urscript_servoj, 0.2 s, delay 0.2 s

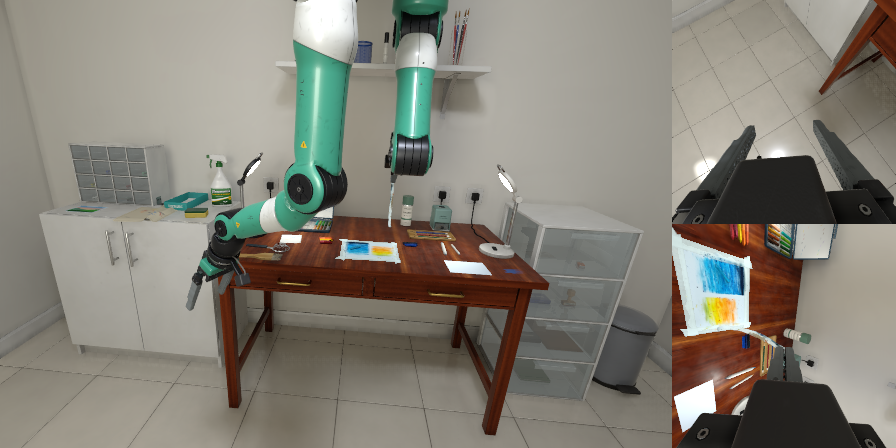R joints 65 -34 137 2 -51 -92, 128 -457 317, 36 -71 -61, 28 -54 79, 1. L joints 0 -6 75 0 -41 0, 330 200 83, 48 0 -88, 0 -100 0, 80. Torso joints 468. Base. Camera -306 638 517, 50 -81 -31, -85 -53 4
servoj([1.1299, -0.5915, 2.3971, 0.0310, -0.8899, -1.6077]) # right
rq_move(251) # right
servoj([0.0002, -0.0970, 1.3158, 0.0000, -0.7181, 0.0003]) # left
rq_move(0) # left
set_torso([0.468])
set_base([0.000, 0.000, 0.0000])

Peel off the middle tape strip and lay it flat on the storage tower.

servoj([1.1304, -0.5918, 2.3971, 0.0317, -0.8889, -1.6084]) # right
rq_move(255) # right
